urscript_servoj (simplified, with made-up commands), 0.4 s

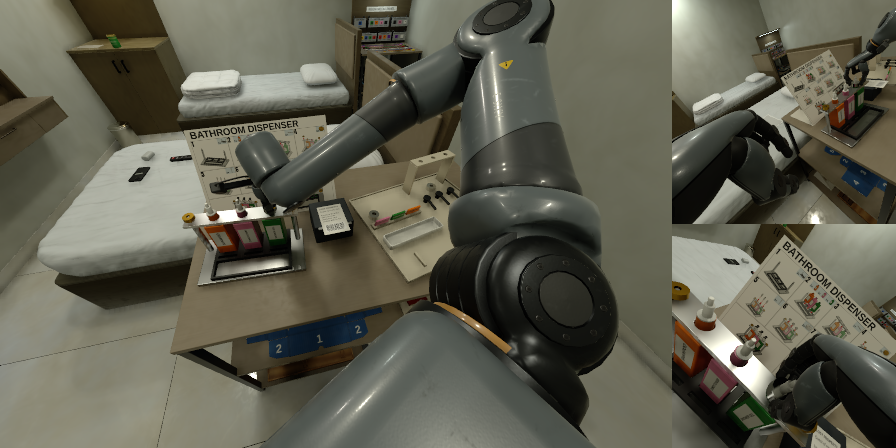R joints 111 74 -120 130 56 -62 107, 557 -174 164, 0 0 -100, 95 -30 0, 26, tips 17 26 123, 26 69 125, 6 68 124, -14 43 56. L joints 62 74 -33 69 121 -86 -28, 617 356 304, -16 -30 -94, -68 72 -12, 12, tips 17 -26 124, 25 -67 125, 6 -44 75, -13 -40 66. Torso joints 612. Base. Head -38 48. Camera 113 -49 565, 53 -41 -74, -62 -79 0
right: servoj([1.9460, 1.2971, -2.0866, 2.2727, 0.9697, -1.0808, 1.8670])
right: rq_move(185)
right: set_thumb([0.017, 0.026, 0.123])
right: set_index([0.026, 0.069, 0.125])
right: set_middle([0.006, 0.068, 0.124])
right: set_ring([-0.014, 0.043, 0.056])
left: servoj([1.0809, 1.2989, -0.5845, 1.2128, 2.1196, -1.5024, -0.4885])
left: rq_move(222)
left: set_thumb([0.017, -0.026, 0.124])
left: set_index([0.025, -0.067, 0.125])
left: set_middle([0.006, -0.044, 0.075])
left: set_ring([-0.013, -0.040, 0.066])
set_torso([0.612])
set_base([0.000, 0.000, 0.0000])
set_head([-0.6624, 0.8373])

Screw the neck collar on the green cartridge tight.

right: servoj([1.9432, 1.2414, -2.0592, 2.2538, 1.0293, -1.1855, 1.9988])
right: rq_move(224)
right: set_thumb([0.019, 0.047, 0.117])
right: set_index([0.024, 0.056, 0.122])
right: set_middle([0.006, 0.059, 0.121])
right: set_ring([-0.013, 0.043, 0.057])
left: servoj([1.0810, 1.2984, -0.5845, 1.2116, 2.1196, -1.5027, -0.4893])
left: set_index([0.026, -0.066, 0.125])
left: set_middle([0.006, -0.043, 0.075])
